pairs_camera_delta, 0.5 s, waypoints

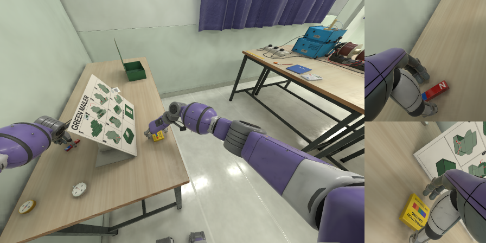R -139 70 682, -16 42 89, -92 26 -29, 78, tips 15 0 125, 24 93 125, 6 93 125, -10 40 66. L -594 114 643, 0 69 73, 92 29 -28, 48, tips 15 -15 124, 23 -78 126, 7 -78 125, -10 -40 66. Base. Camera 572, 0 -69 -73

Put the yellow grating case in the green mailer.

R: position x=+1 y=+8 z=+8 rotation rx=-0.5 ry=-0.7 rz=+0.7 grip=-5 thumb thumb_x=+0 thumb_y=+2 thumb_z=+0 index index_x=+0 index_y=-5 index_z=+0 middle middle_x=+0 middle_y=-4 middle_z=+0 ring ring_x=+0 ring_y=+0 ring_z=-1 | L: position x=+0 y=+7 z=+7 rotation rx=+0.1 ry=-0.1 rz=+0.1 grip=-6 thumb thumb_x=+0 thumb_y=-4 thumb_z=+0 index index_x=+0 index_y=+4 index_z=+0 middle middle_x=+0 middle_y=+4 middle_z=+0 ring ring_x=+0 ring_y=+0 ring_z=+0 | base forward=+0 left=+0 turn_left=+0.0
